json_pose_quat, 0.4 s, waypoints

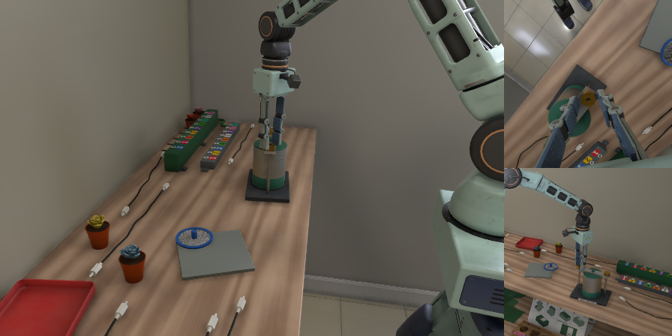R 492 -266 1025, 0 0 -100, 44 90 0, 37. Base. Camera 267 733 1391, 24 -88 -40, -96 -28 3
{"arm": {"position": [0.492, -0.266, 1.025], "rotation": [0.000, -0.228, -0.974, -0.002], "gripper": 0.037}, "base": [0.000, 0.000, 0.000]}

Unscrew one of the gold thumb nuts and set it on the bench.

{"arm": {"rotation": [0.003, -0.630, -0.777, -0.003]}}
